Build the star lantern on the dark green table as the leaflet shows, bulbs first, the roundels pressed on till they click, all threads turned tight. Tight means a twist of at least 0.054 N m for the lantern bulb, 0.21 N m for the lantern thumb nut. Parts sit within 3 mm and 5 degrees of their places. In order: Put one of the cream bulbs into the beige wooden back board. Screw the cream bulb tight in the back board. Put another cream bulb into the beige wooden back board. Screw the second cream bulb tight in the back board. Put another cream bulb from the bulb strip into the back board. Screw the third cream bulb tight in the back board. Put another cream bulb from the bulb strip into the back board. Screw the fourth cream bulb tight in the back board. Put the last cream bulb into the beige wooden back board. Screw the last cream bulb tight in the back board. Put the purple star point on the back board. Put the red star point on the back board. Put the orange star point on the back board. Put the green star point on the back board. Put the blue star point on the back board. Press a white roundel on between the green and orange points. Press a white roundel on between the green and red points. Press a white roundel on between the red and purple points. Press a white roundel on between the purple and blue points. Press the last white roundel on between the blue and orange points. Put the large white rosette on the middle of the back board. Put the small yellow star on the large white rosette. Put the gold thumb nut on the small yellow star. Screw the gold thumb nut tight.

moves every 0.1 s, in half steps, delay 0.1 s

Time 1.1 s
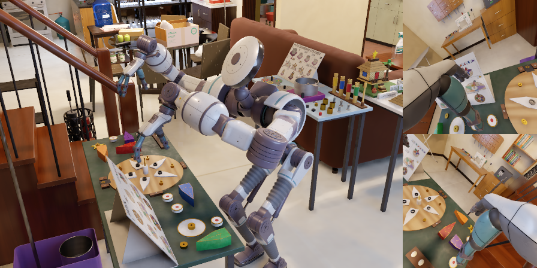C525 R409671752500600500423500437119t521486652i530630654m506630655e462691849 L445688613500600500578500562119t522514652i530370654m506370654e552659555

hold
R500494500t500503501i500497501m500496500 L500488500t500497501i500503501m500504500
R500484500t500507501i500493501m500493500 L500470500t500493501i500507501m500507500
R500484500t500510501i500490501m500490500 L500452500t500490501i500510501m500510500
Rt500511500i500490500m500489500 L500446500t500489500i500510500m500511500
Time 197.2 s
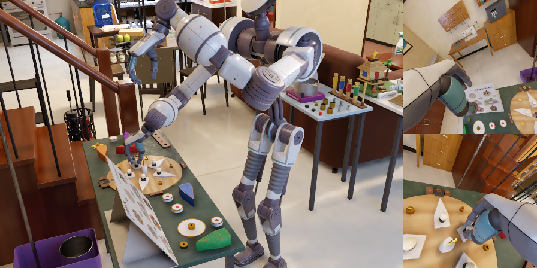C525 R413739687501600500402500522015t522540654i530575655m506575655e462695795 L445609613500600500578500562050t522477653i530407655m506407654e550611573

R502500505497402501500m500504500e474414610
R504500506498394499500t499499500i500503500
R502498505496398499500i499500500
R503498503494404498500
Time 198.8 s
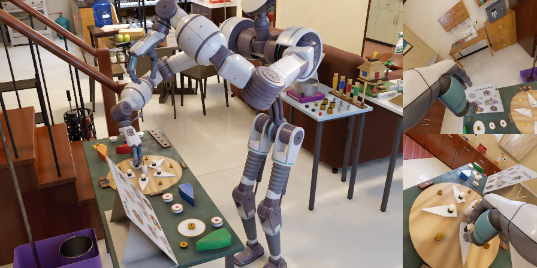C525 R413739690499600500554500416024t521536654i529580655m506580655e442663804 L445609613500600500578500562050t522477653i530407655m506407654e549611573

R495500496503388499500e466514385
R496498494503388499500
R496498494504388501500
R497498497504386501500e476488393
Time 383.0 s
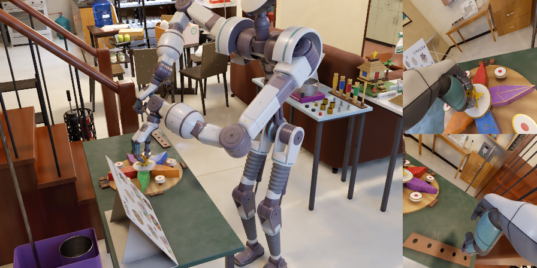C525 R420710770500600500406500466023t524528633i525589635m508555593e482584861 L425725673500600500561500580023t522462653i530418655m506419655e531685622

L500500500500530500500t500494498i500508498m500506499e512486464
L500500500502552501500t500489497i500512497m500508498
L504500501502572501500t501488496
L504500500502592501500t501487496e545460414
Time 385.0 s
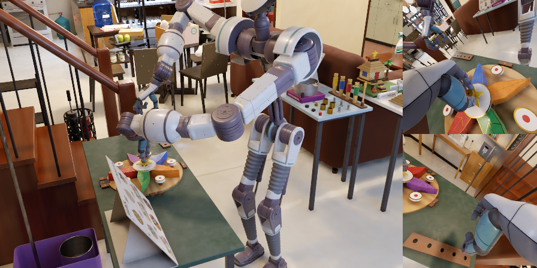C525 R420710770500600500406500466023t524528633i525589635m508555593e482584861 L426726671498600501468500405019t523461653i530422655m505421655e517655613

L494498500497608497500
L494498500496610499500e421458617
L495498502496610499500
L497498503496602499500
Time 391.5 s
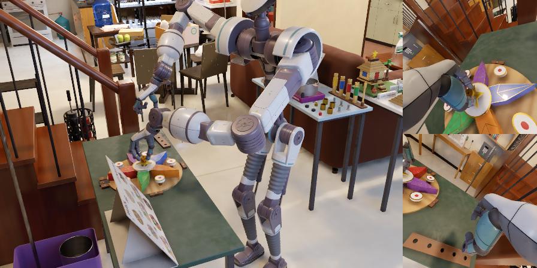C525 R420710770500600500406500466023t524528633i525589635m508555593e482584861 L426726672500600498590499456019t522460653i530420654m506421654e540659592

L501498496503562499500
L500500496503562497500
L497498497503564497500
L499498497503564499500
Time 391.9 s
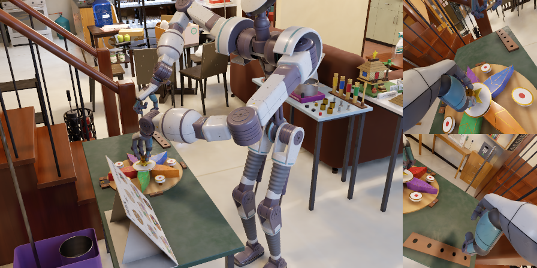C525 R420710770500600500406500466023t524528633i525589635m508555593e482584861 L426726672500600499560499420019t523460653i530420654m506421654e535655593

L499498497503568499500
L497498497501576498500
L496500499501584498500
L496500499499594497500t498490497
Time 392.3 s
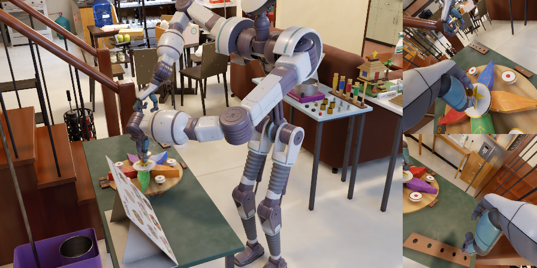C525 R420710770500600500406500466023t524528633i525589635m508555593e482584861 L426726671499600500508500400019t523460653i530420654m506422654e526657603

L496498499499602497500
L496498500499606497500
L496498500496610499500e411458615
L496498500496612499500
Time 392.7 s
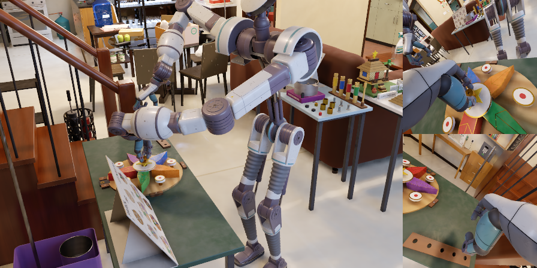C525 R420710770500600500406500466023t524528633i525589635m508555593e481584860 L425726671499600502436500423019t523460653i530419654m506422654e509652623

L495498502496612499500
L495498502494604498500e449462592
L497498503494590500500
L497496501494558500500
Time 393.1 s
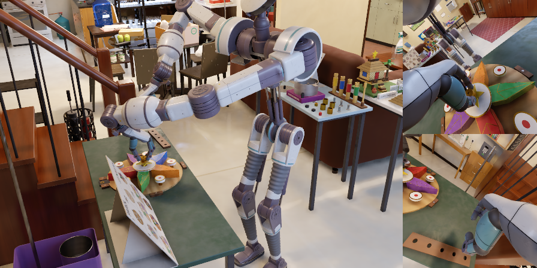C525 R420711770500600500406500466023t524528633i525589635m508555593e482584860 L424726671499600502401500488019t523460653i530420654m506422654e499645641

L498496499496524499500
L499498497496506499500
hold
Lt498491497
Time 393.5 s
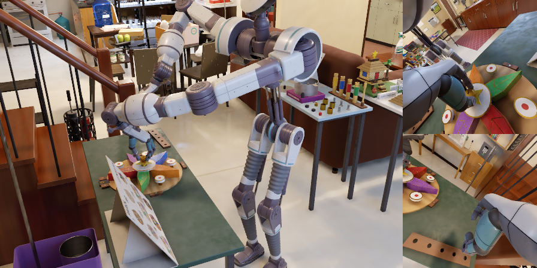C525 R420710770500600500406500466023t524528633i525589635m508555593e482584860 L424726671500600500400500499019t522460653i530420654m506421654e498644643

Lt499496499i500503499m500502499
L501496498t501500500i500499500m500499500
Lt501500500
L501498498500498500500t500501500i500499500
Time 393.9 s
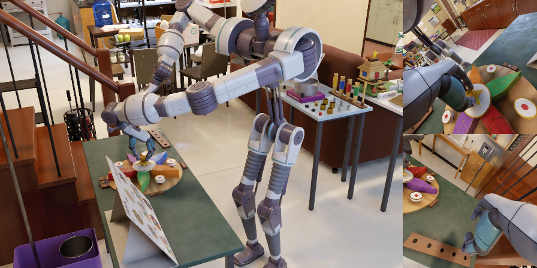C525 R420710770500600500406500466023t524528633i525589635m508555593e482584860 L424726671500600500400500499022t522462653i530418654m505420655e498644643

Li500499500m500499500
L500500500500496500500t500502500i500498500m500498500
L500500500500486500500t500504500i500496500m500496500
L503500499500474500500i500497500m500496499
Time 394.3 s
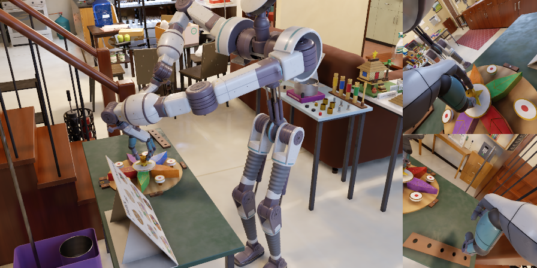C525 R420710770500600500406500466023t524528633i525589635m508555593e482584860 L424726671500600500400500494026t522464653i530416654m505417655e498645643

L503502499500452500500t500503500i500499500e512510475
L503502499500428500500t500503500m500499500
L503502497500408500500
L505502498502396501500e555532404
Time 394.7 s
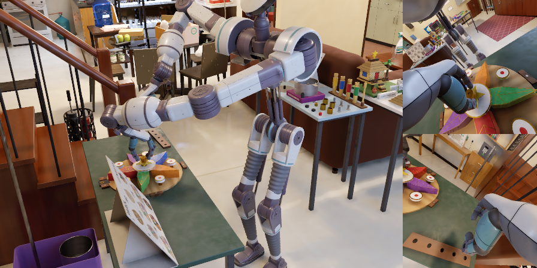C525 R420711770500600500406500466023t524528633i525589635m508555593e482584860 L425726671500600498415499447032t522468653i530415654m505415654e502649634

L503500497502392501500
L505498498504390501500
L506500500503392503500e593538386
L506498500503396503500
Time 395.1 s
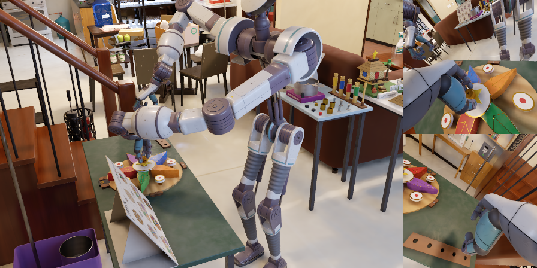C525 R420711770500600500406500466023t524528633i525589635m508555593e482584861 L425726671501600498479498402033t522468653i530415654m505415654e518656611

L503498503503404503500e581516414
L505502504505414504500
L503500503503422503500
L503500503503428503500
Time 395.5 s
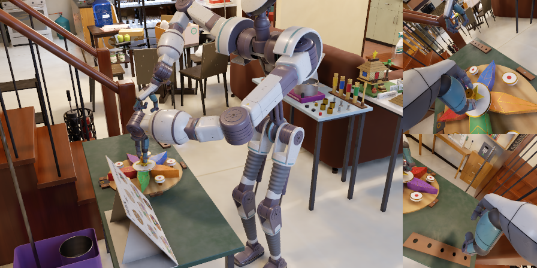C525 R420710770500600500406500466023t524528633i525589635m508555593e482584861 L426726671501600498543498410033t522468653i530415654m505415654e533657596

L500500504503432503500
L501500503501434503500e532508478
L503500503499436502500
L502502505499434502500
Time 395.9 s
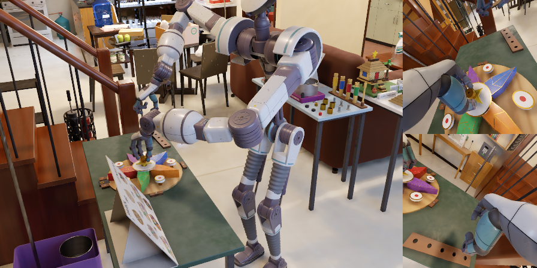C525 R420710770500600500406500466023t524528633i525589635m508555593e482584861 L426726671501600500581499441033t522468653i530415655m505415654e539658592

L500502504499432502500
L500502504499430502500
L498500506499422504500
L496500505497410503500e487558549
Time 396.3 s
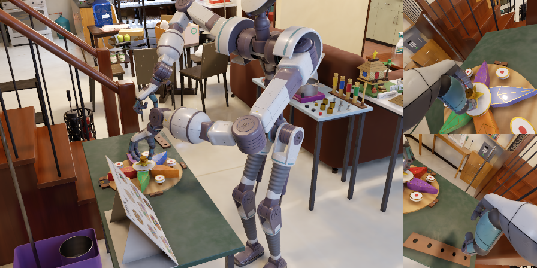C525 R420710770500600500406500466023t524528633i525589635m508555593e482584861 L426726672501600501600499491033t522468653i530415655m505415654e541667595

L496500505496400500500
L496498505496394500500e453552585
L496500505496402500500
L497500503494416500500
